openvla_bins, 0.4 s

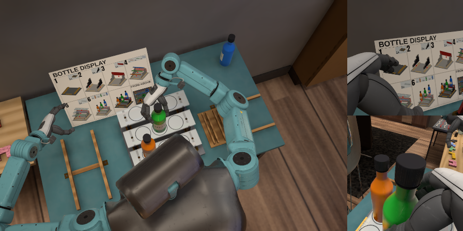R -59 2 1333, 22 76 61, -92 36 -12, 50, tips 16 15 127, 26 79 127, 4 81 125. L -402 35 1303, 60 9 79, 34 87 -35, 92, tips 18 -23 124, 24 -129 111, 4 -132 118. Base. Camera 1493, 1 -38 -93

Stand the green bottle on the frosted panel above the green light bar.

128 131 135 128 128 128 94 128 128 128 128 128 128 128 128 128 128 128 128 128 128 128 245 128 128 128 128 128 128 128 128 128 128 128 128
